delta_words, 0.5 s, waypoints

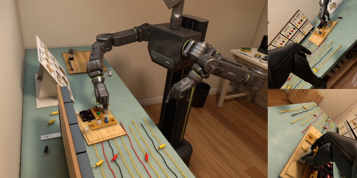R -102 623 936, 3 100 -3, 43 -4 -90, 8, tips 15 25 104, 15 53 105, 5 38 53, -9 36 47, -18 35 43. L 230 498 829, 0 100 0, 97 0 23, 60, tips 13 11 103, 13 -88 104, 5 -36 62, -9 -33 56, -18 -33 51. Base. Camera 679, 4 48 88, 100 -8 0

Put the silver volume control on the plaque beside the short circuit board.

R down 7 tipaway 0 close 8t503522492i502479491m500500500r500500500l500500500 L right 0 open 1t501499500i500499500m500500501r500500500l500500500 B500500500
